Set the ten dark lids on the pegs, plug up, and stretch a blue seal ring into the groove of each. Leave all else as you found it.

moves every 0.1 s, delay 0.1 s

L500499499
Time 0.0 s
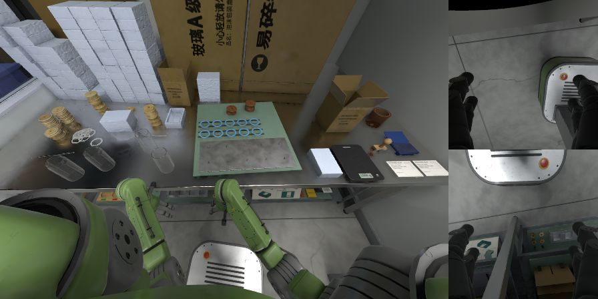C552 R502692303500600500401500512126t518426647i518574647m482574647r482426647e546645242 L416692304500600500599500488126t518574647i518426647m482426647r482574647e459639240

hold
Re500499500 Le500506501
R501499499 L501500500
hold
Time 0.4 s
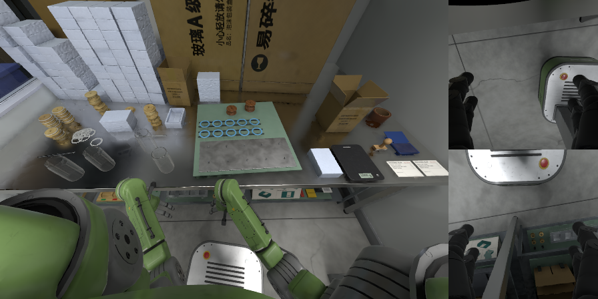C552 R502692303500600500401500512126t518426647i518574647m482574647r482426647e546644243 L416691304500600500599500488126t518574647i518426647m482426647r482574647e458640240

hold
hold
B499502501
B495508504
B489518508
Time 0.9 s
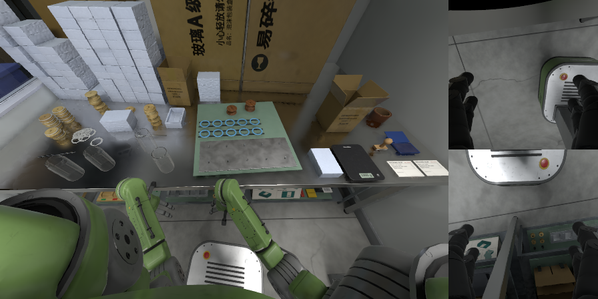C552 R502691303500600500401500512126t518426647i518574647m482574647r482426647e546644242 L416691304500600500599500488126t518574647i518426647m482426647r482574647e458640240

L498500498 B483529513
B477539517
B472547521
B468552524
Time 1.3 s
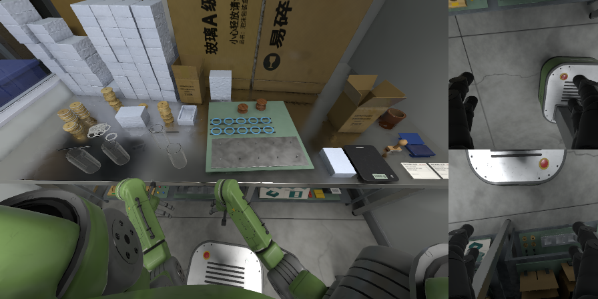C552 R501691303500600500401500512126t518426647i518574647m482574647r482426647e548644243 L416691303500600500599500488126t518574647i518426647m482426647r482574647e460640241

B466556526
B465557526
B465558526
B466555525
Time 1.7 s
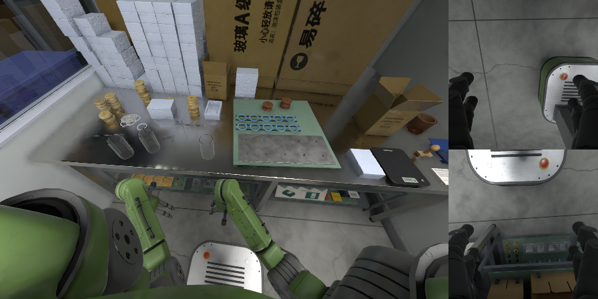C552 R502691303500600500401500512126t518426647i518574647m482574647r482426647e550644243 L416691303500600500599500488126t518574647i518426647m482426647r482574647e462640242

B469550523
B474543519
B480534516
B486524511
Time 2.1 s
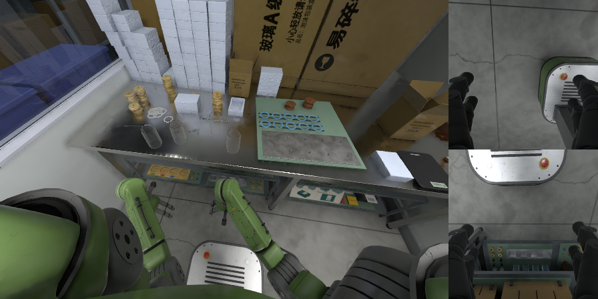C552 R503691304501600500401501513126t518426647i518574647m482574647r482426647e550644244 L417691304500600500599500488126t518574647i518426647m482426647r482574647e462640242

B492514507
hold
hold
hold
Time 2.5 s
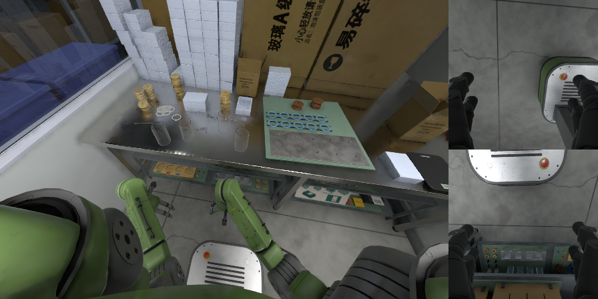C552 R503691303500600500401500513126t518426647i518574647m482574647r482426647e547644243 L417691304500600500599500488126t518574647i518426647m482426647r482574647e459640240

hold
hold
hold
hold
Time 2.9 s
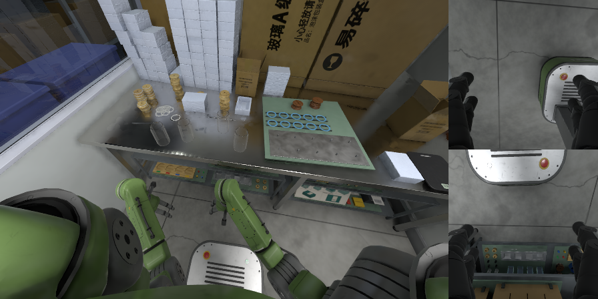C552 R502691303500600500401500512126t518426647i518574647m482574647r482426647e546644243 L416691304500600500599500488126t518574647i518426647m482426647r482574647e458640240

hold
hold
hold
R502500500
R506502502501500498500
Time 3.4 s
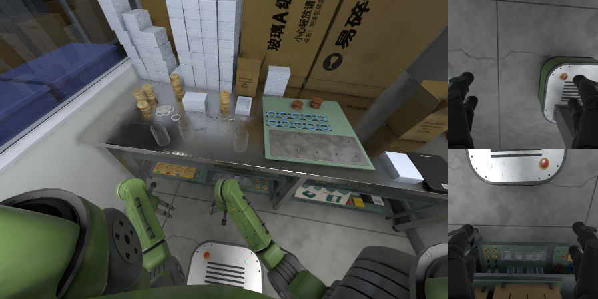C552 R502691303500600500401500512126t518426647i518574647m482574647r482426647e546644242 L416691304500600500599500488126t518574647i518426647m482426647r482574647e458640240

R510503504501501497500
R515505505501501496500
R520506506501501494500
R525508507502502492500
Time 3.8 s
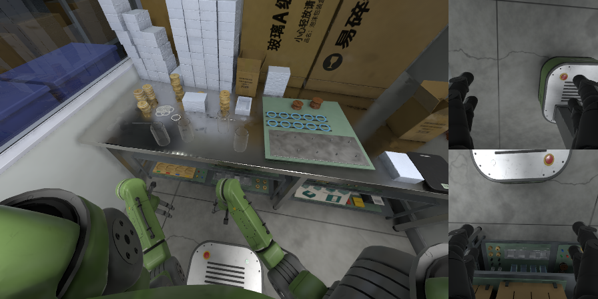C552 R506693305504600501401503513126t518426647i518574647m482574647r482426647e547644242 L416691304500600500599500488126t518574647i518426647m482426647r482574647e458640240

R529508508502502491500
R534509509502502490500
R539509509502502488500
R544510507502502486500
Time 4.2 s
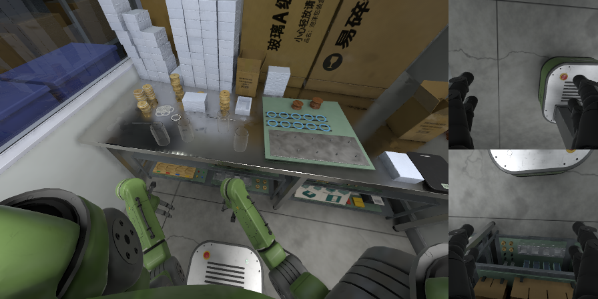C552 R518696309516599503402515516126t518426647i518574647m482574647r482426647e548644242 L416691304500600500599500488126t518574647i518426647m482426647r482574647e458640240

R549509505501501485500
R554508503500501483500e503504496
R557506501499502481500e503506496 Le500501500
R561504497497502480500
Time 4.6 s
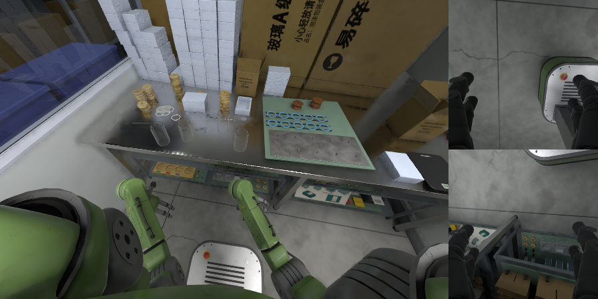C552 R538700311536593503408535518126t518426647i518574647m482574647r482426647e549645240 L416691304500600500599500488126t518574647i518426647m482426647r482574647e458640240

R564501493496501479500
R567499488494501477500
R567495484492501476500
R568491480489501475500
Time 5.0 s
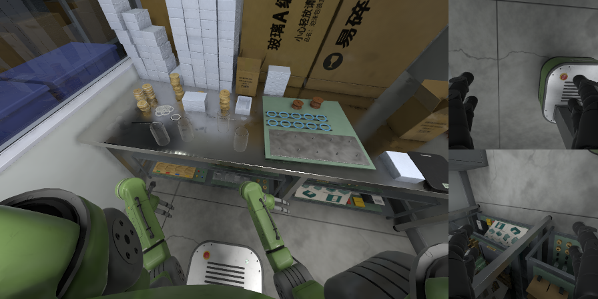C552 R565699309561579497422560517126t518426647i518574647m482574647r482426647e550645237 L416690304500600500599500488126t518574647i518426647m482426647r482574647e458640240

R500500499500500500500
hold
hold
hold
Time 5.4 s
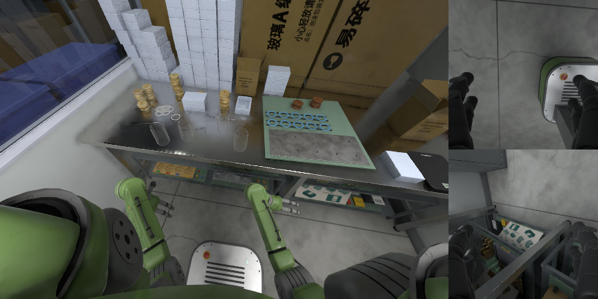C552 R573699307568574495428567515126t518426647i518574647m482574647r482426647e550645237 L416690304500600500599500488126t518574647i518426647m482426647r482574647e458640240

R500499500
Lt500499500i500501500m500501500r500499500
Rt500506500i500494500m500494500r500506500 L500498505t500494500i500506500m500506500r500494500
Rt500512500i500488500m500488500r500512500 L498495513500501500500t500488500i500512500m500512500r500488500
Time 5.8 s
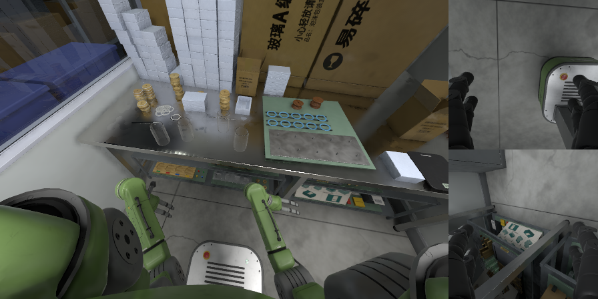C552 R573699307567574494428567515126t518426647i518574647m482574647r482426647e550645237 L416690304500600500599500488126t518574647i518426647m482426647r482574647e458640240

Rt500511500i500489500m500489500r500511500 L497493519500502500500t500489500i500512500m500512500r500488500
Rt500509500i500489500m500489500r500511500 L498492521t500491500i500511500m500511500r500489500
Rt500506500i500489500m500489500r500511500 L498492520500501500500t500494500i500511500m500511500r500489500
Rt500505500i500489500m500489500r500511500 L498492520501502500500t500495500i500511500m500511500r500489500
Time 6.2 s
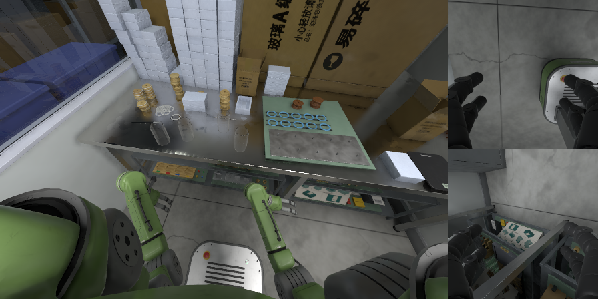C552 R573699307567574494428567515106t518439647i518561647m482561647r482439647e550645237 L415688310500600500599500486105t518561647i518440647m482440647r482560647e454639246

Rt500505500i500489500m500489500r500511500 L497493520t500495500i500511500m500511500r500489500
Rt500507500i500489500m500489500r500511500 L497493520500502500500t500493500i500504500m500504500r500496500
Rt500508500i500489500m500489500r500511500 L498492520t500492500i500504500m500504500r500496500
Rt500508500i500489500m500489500r500511500 L498492520500501500500t500492500i500503500m500503500r500497500
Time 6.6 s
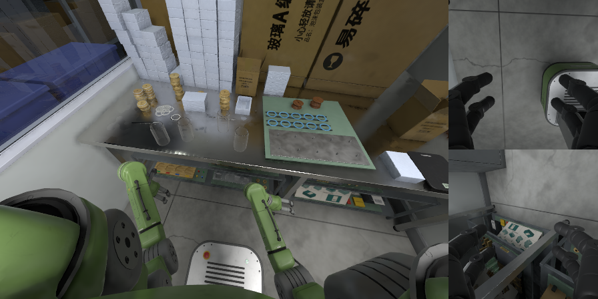C552 R573699307567574494428567515086t518446647i518548647m482548647r482452647e550645237 L414685319500600500599500484086t518554647i518452647m482452647r482548647e450638253

Rt500509500i500496500m500496500r500504500 L498492520501501500500i500516499m500516499r500484499
Rt500509500i500496500m500496500r500504500 L497492520501502500500t500501500i500502500m500502500r500498500
Rt500509500 L497492520t500501500i500501500m500501500r500499500
Rt500502500i500491499m500491499r500509499 L498492519500502500500t500499500i500494500m500494500r500506500
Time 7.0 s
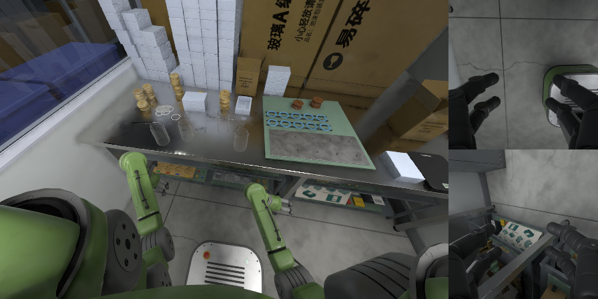C552 R573699307567574494428567515066t518457647i518539647m482539647r482461647e550645237 L413682328500600500598500482070t518547647i518461647m482461647r482539647e447637261

Rt500512498i500476495m500476495r500524495 L498492519
Rt500504499i500496499m500496499r500504499 L498493520501502500500
Rt500501500i500507501m500507501r500493501 L498494515
Li500499500m500499500r500501500
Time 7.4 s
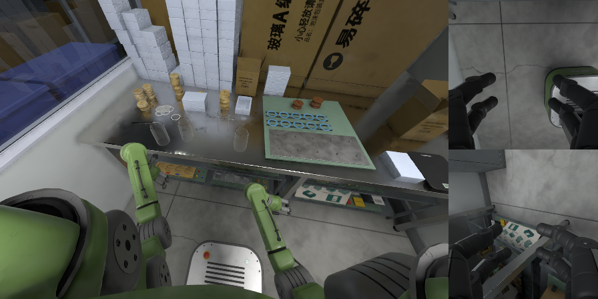C552 R573699307567574494428567515040t518467646i518523644m482523644r482477644e550645236 L412679336500600500598500479074t518546647i518455647m482455647r482545647e443634268

hold
hold
hold
hold
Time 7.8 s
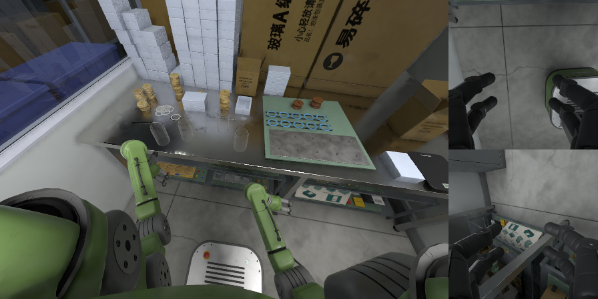C552 R573699307567574494428567515057t518464647i518536647m482536647r482464647e550645236 L412679338500600500598500479075t518546647i518455647m482455647r482545647e443634270

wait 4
R500502499 L501501499e500504501
R500505499 L501504499e500508501
R501509499 L500509499e500511501
R501512500e500511500 L500512499e500513501
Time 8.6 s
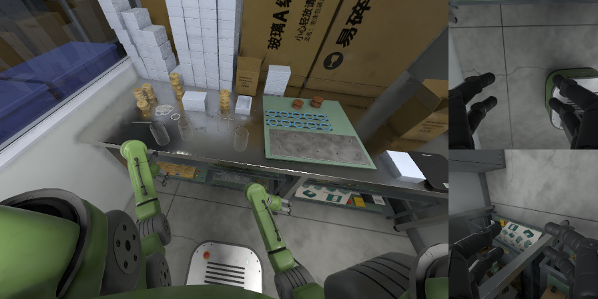C552 R573698307567574494428567515057t518464647i518536647m482536647r482464647e550645236 L412678338500600500598500479075t518546647i518455647m482455647r482545647e443634270

R500516500e500515501 L500516499e500517501
R500520499e500519500 L500519499e500520501
R500523499e500523500 L500522499e500523501
R500525499e500524500 L500524500e500524501
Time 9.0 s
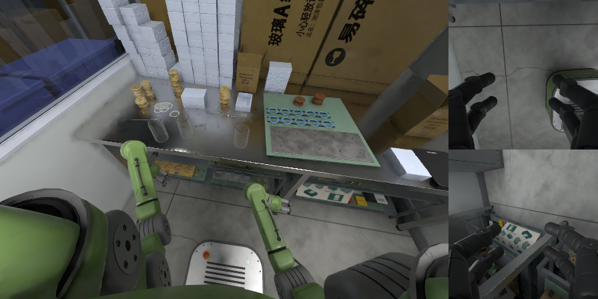C552 R573699307567574494428567515057t518464647i518536647m482536647r482464647e550645237 L412679338500600500598500479075t518546647i518455647m482455647r482545647e443635270

R500528500e500525501 L500528500e500526500
R501528500e500524500 L500528499e500526500
R501524499e500523500 L501524499e500524500
R500521499e500523500 L501520499e500522500
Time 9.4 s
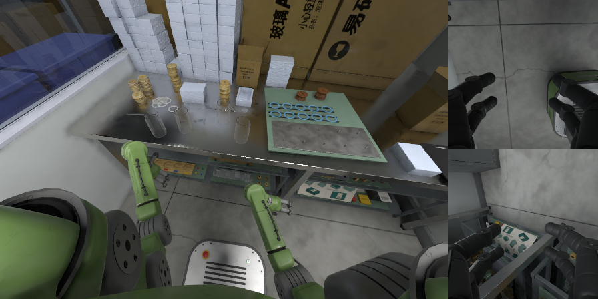C552 R573700307567574494428567515057t518464647i518536647m482536647r482464647e550645237 L412681338500600500598500479075t518546647i518455647m482455647r482545647e443635269

R500523499e500523500 L501522499e500523500
R500524500e500523500 L500523500e500523501
R500522500e500523500 L500521500e500522501
R500521500e500523500 L500521499e500522501
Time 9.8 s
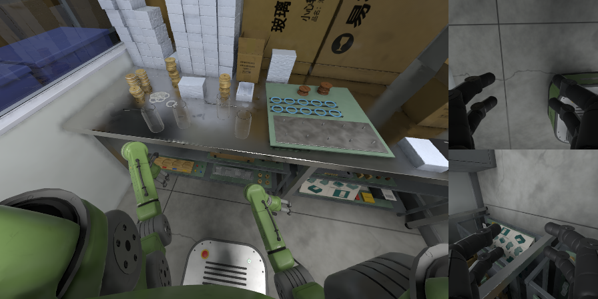C552 R573701307567574494428567515057t518464647i518536647m482536647r482464647e550645237 L412681338500600500598500479075t518546647i518455647m482455647r482545647e443635269

R500522499e500523500 L500522499e500523500
R500523499e500523500 L500523500e500523501
R500522499e500523500 L500522500e500523501
R501522500e500523500 L500522499e500523500
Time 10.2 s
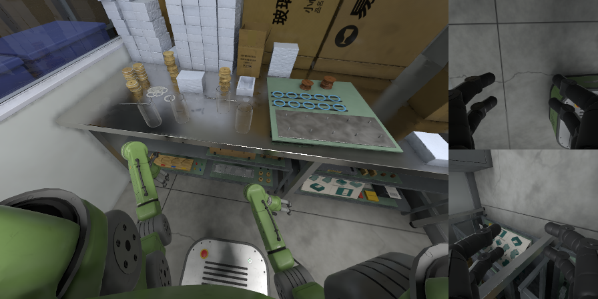C552 R573700307567574494428567515057t518464647i518536647m482536647r482464647e550645237 L412680338500600500598500479075t518546647i518455647m482455647r482545647e443635270

R501522500e500523500 L500521499e500522500
R500523499e500523500 L501522499e500523500
R500523499e500523500 L501523499e500524501
R500522500e500523500 L500521500e500523501
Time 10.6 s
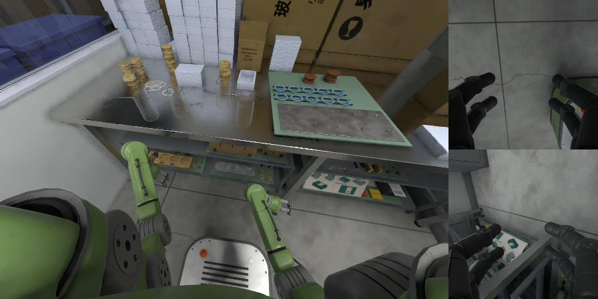C552 R573700307567574494428567515057t518464647i518536647m482536647r482464647e550645237 L412680338500600500598500479075t518546647i518455647m482455647r482545647e443635269

R500522500e500523500 L500521500e500522501
R500523500e500523500 L500522499e500522500
R500523499e500523500 L500523499e500523500
R500522499e500523500 L500522500e500523501
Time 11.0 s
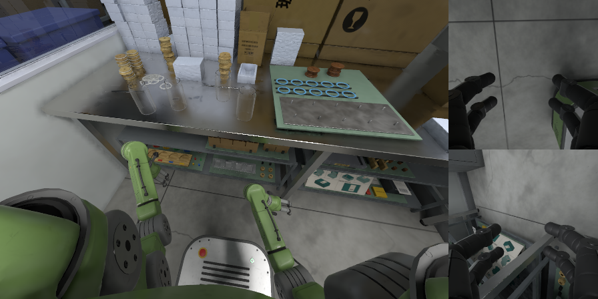C552 R573700307567574494428567515057t518464647i518536647m482536647r482464647e550645237 L412680338500600500598500479075t518546647i518455647m482455647r482545647e443635269

R500522499e500523500 L500522500e500523501
R501522500e500523500 L501521499e500523500
R501523500e500523500 L501522499e500523500
R500522500e500523500 L500522500e500523500
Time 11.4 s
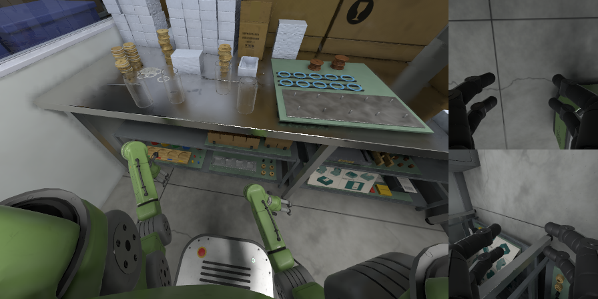C552 R573700307567574494428567515057t518464647i518536647m482536647r482464647e550645237 L412680338500600500598500479075t518546647i518455647m482455647r482545647e443635270

R500522500e500523500 L500522500e500523501
R500522500e500523500 L500522499e500523501
R500524499e500523500 L500523499e500523500
R500523499e500523500 L500523499e500523500
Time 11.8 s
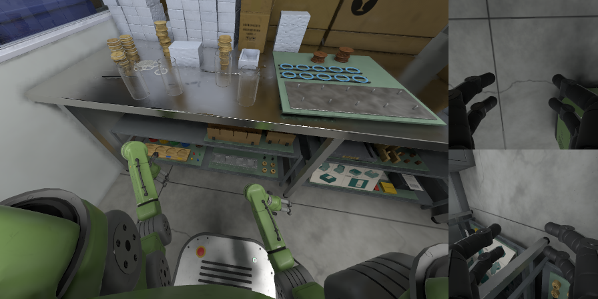C552 R573700307567574494428567515057t518464647i518536647m482536647r482464647e550645237 L412680338500600500598500479075t518546647i518455647m482455647r482545647e443635270

R500521500e500522500 L500521500e500522501
R500519500e500522500 L500519500e500521501
R500517500e500521500 L500516500e500520501
R500513500e500517499 L501512499e500517501
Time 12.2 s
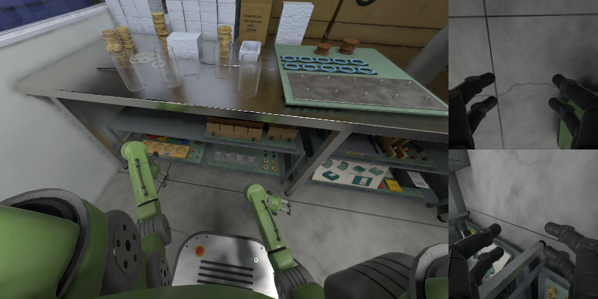C552 R573700307567574494428567515057t518464647i518536647m482536647r482464647e550645237 L412680338500600500598500479075t518546647i518455647m482455647r482545647e443635270

R500509499e500511500 L501508499e500511501
R500505499e500506500 L500505500
hold
hold
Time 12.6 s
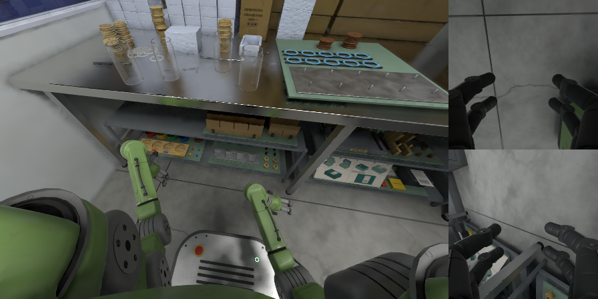C552 R573699307567574494428567515057t518464647i518536647m482536647r482464647e550645237 L412679338500600500598500479075t518546647i518455647m482455647r482545647e443635270

hold
hold
L506493519509501497500
L512487538519503495500
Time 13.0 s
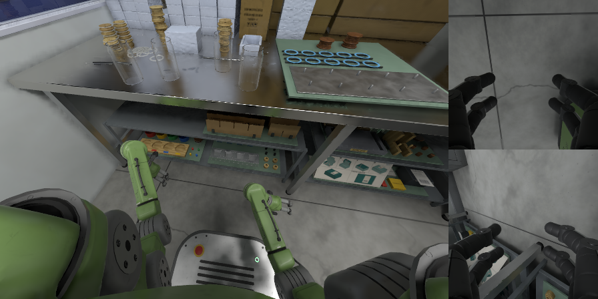C552 R573699307567574494428567515057t518464647i518536647m482536647r482464647e550645237 L412679339500600501598500479075t518546647i518455647m482455647r482545647e443635270

L515482546523503494500
L515480545524503493500
L515476544524503493500
L515473542524503493500
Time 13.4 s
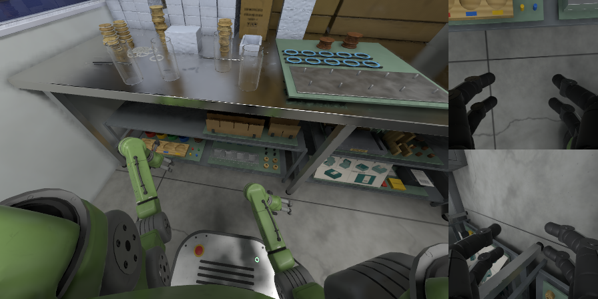C552 R573699307567574494428567515057t518464647i518536647m482536647r482464647e550645237 L418671358510594532597499474075t518546647i518455647m482455647r482545647e442636271

L515469540524504493500
L515466537524504493500
L517463534523503493500
L520462531523503493500
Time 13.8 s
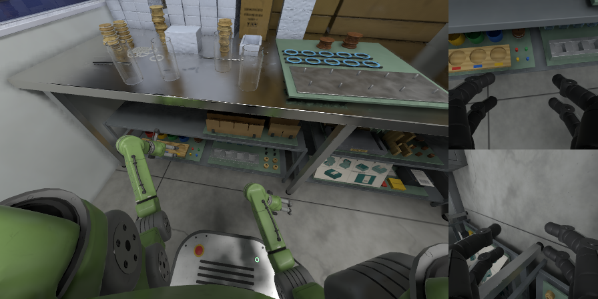C552 R573699307567574494428567515057t518464647i518536647m482536647r482464647e550645237 L424658375520578560595499469075t518546647i518455647m482455647r482545647e442637272

L525463528522503493500
L529465526520504493500
L533466524519504493500
L535468523518504493500
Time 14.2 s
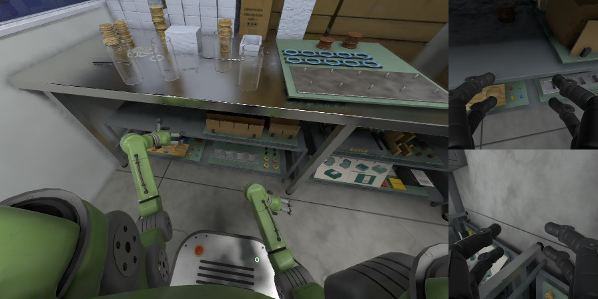C552 R573699307567574494428567515057t518464647i518536647m482536647r482464647e550645237 L435642388530555578593500464075t518546647i518455647m482455647r482545647e442638273

L536468522517504493500
L534470520516504494500
L522481512511502496500
L508493504505501498500
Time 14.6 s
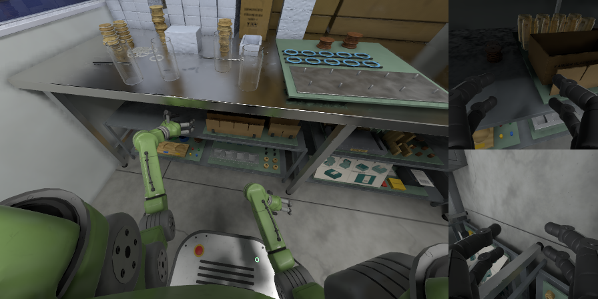C552 R573699307567574494428567515057t518464647i518536647m482536647r482464647e550645237 L450630397538533586591500459075t518546647i518455647m482455647r482545647e445638274

L501499499
hold
hold
R501500500
R503499500500499499500
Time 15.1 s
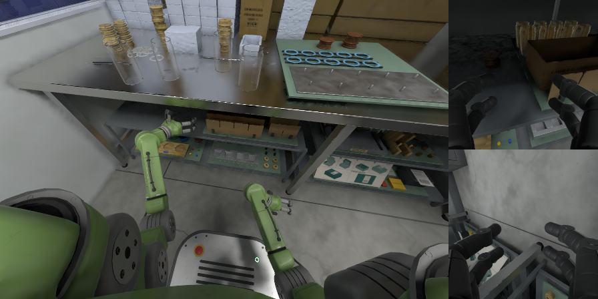C552 R573699307567574494428567515057t518464647i518536647m482536647r482464647e550645237 L451629397539531587591500459075t518546647i518455647m482455647r482545647e445639274

R505499500501498498500
R508498500501497496500
R510498501501496495500
R512497501501494494500
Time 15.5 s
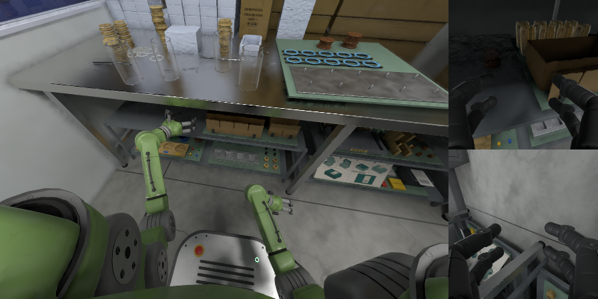C552 R575698307570572497429569514057t518464647i518536647m482536647r482464647e550645235 L451629397539531587591500459075t518546647i518455647m482455647r482545647e445639274

R514496501501493493500
R516495502501492491500
R517494503501491490500
R517493504501489489500
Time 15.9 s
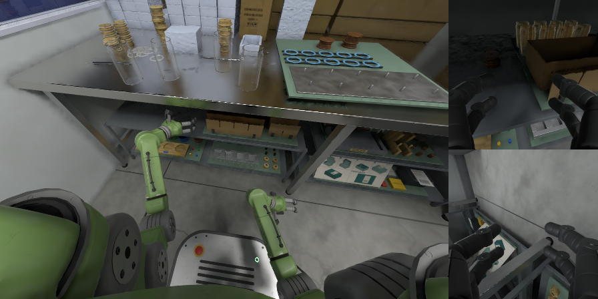C552 R581697308576564504436576508057t518464647i518536647m482536647r482464647e551646232 L450629397539531587591500459075t518546647i518455647m482455647r482545647e445639274

R517492504501488489500
R516491505501486488500
R514490506501485487500
R511489507500484487500
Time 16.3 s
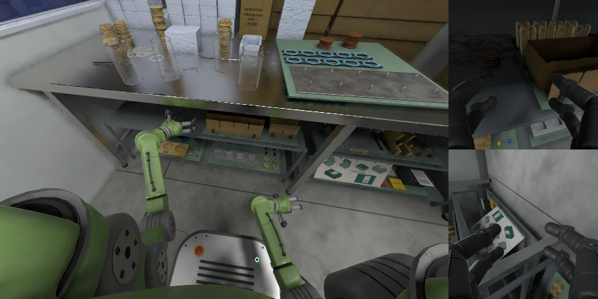C552 R588693311584551519448585499057t518464647i518536647m482536647r482464647e553645226 L450629397539531587591500459075t518546647i518455647m482455647r482545647e445639274

R509489507500482487500
R505490507500480486500
R500491507499478486500e504498475
R494492507498477487500e505498473 Le500501501
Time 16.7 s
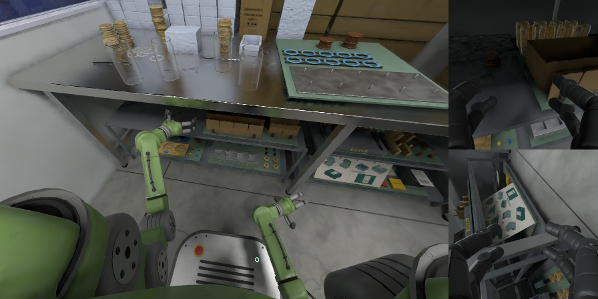C552 R592688315585535540466593488057t518464647i518536647m482536647r482464647e554644218 L450629397539531587591500459075t518546647i518455647m482455647r482545647e445639274

R488494506497475487500
R483496505496474487500
R477500502495472488500
R470505497493471489500
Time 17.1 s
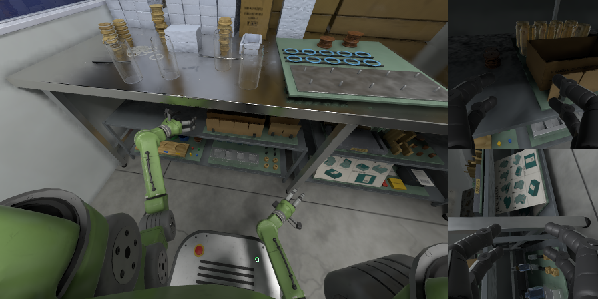C552 R587684318572523566491597476057t518464647i518536647m482536647r482464647e556641207 L450628397539531587591500459075t518546647i518455647m482455647r482545647e445638275

R464510493491470490500
R457505502492468489500
R451494520496467486500
R447487532498466483500
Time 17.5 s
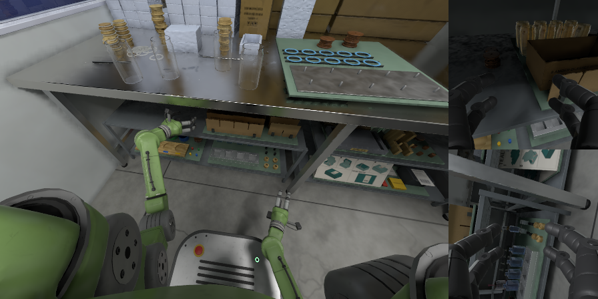C552 R572687318542523588518593467057t518464647i518537647m482537647r482464647e557637196 L450628397539531587591500459075t518546647i518455647m482455647r482545647e445638275

R447490532497467481500
R448498525494468480500
R453506518491469479500
R460514510488470477500
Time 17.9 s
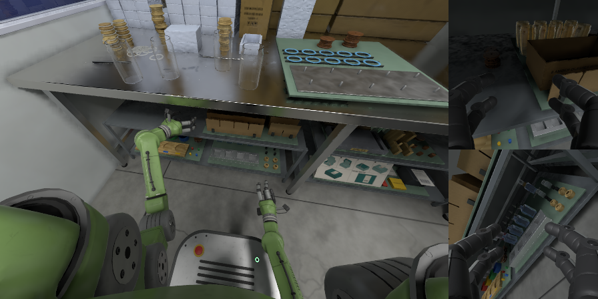C552 R549684330505522597554581479057t518464647i518537647m482537647r482464647e554639200 L451628397539531587591500459075t518546647i518455647m482455647r482545647e445638275

R469522503485472475500
R481529497482474474500
R495533491479477473500
R509535486477480472500
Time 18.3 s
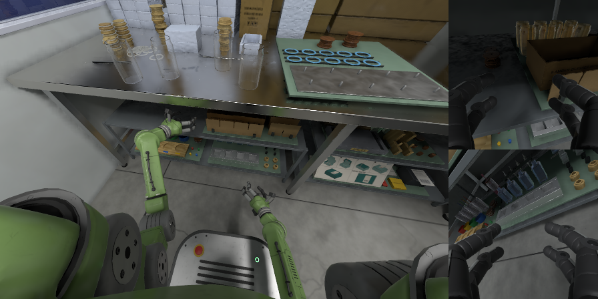C552 R536694332479545587584553493057t518464647i518537647m482537647r482464647e551639205 L451628397539531587591500459075t518546647i518455647m482455647r482545647e445638275

R524535480475484471500
R538531475474487470500
R551525469472490468500
R562515465470494468500
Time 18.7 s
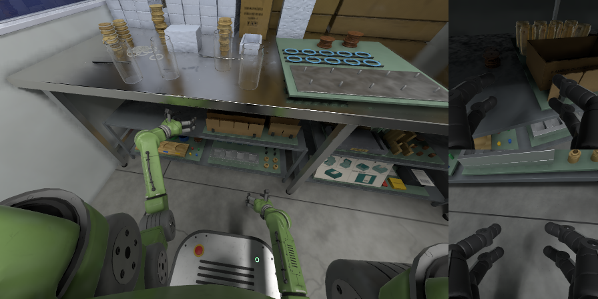C552 R544709323486578561599514504057t518464647i518537647m482537647r482463647e548639211 L451628397539531587591500459075t518546647i518455647m482455647r482545647e445638275

R570503462469498467500
R574490458469501467500
R569484456470503472500
R500500500500500500500
